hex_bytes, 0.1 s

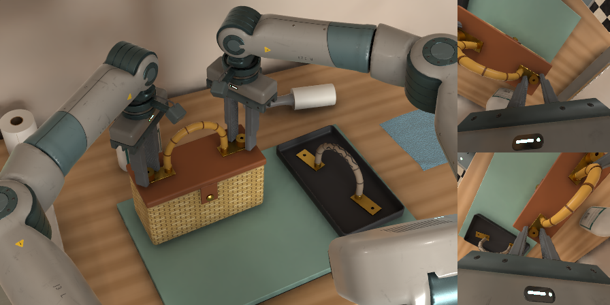R 10 1020 1003, 0 100 0, -81 0 59, 32. L -170 1020 916, 0 100 0, -41 0 -91, 32. Base. Camera 2018, -1 73 69, 100 2 0

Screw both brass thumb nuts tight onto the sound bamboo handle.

8067FE7F68017FF54DC057FC8027FE8007FD52FBF3800800800
